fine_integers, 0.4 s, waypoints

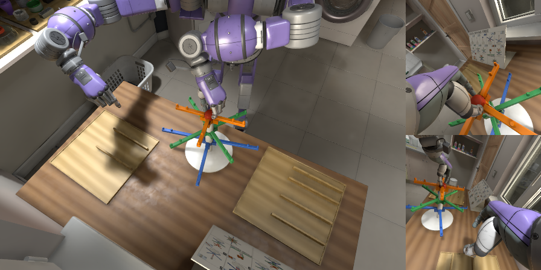R 479 -384 317, -11 24 -97, 68 73 11, 29, tips 15 16 125, 15 77 125, 6 43 74, -10 40 66. L 470 -63 293, 0 0 -100, -71 -70 0, 14, tips 18 -26 124, 15 -66 126, 7 -44 73, -10 -40 65. Base. Camera 930 -16 918, -51 -8 -86, -14 99 -1
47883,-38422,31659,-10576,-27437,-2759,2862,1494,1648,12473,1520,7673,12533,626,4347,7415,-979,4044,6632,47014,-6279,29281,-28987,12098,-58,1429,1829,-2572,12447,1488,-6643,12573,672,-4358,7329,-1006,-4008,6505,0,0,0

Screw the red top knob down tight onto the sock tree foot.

47873,-38432,31630,-10579,-27439,-2749,2870,1507,1630,12474,1491,7747,12545,622,4425,7430,-977,4044,6674,46926,-6281,29297,-21421,23022,29,52,1286,-3289,12294,1694,-5812,12417,677,-4367,6868,-1006,-4009,6075,-4,-3,0
